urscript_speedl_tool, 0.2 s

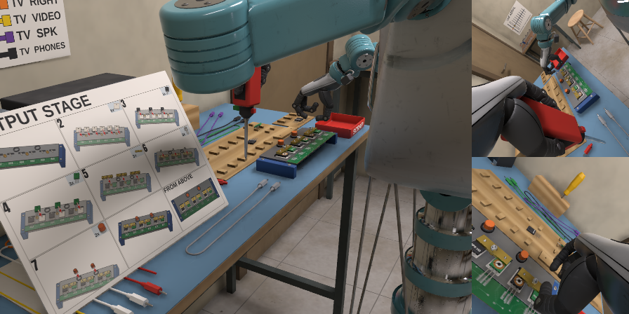R 200 383 1209, -4 100 3, -85 -5 52, 11, tips 17 28 106, 18 66 108, 6 43 75. L 25 209 895, -15 98 11, -44 3 -90, 35, tips 6 -15 123, 25 -62 125, 5 -67 126. Base. Camera 453, 0 37 93, 100 1 0

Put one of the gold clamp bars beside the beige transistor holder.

speedl(in_tool([0.035, -0.011, 0.076, 0.00, 0.00, 0.00]), a=5) # right
rq_move(225) # right
set_thumb([0.000, 0.000, 0.000]) # right
set_index([0.000, 0.000, 0.000]) # right
set_middle([0.000, 0.000, 0.000]) # right
speedl(in_tool([-0.010, 0.218, -0.013, -0.05, 0.06, 0.19]), a=5) # left
rq_move(203) # left
set_thumb([0.000, 0.000, 0.000]) # left
set_index([0.000, 0.000, 0.000]) # left
set_middle([0.000, 0.000, 0.000]) # left
set_base([0.000, 0.000, 0.00])
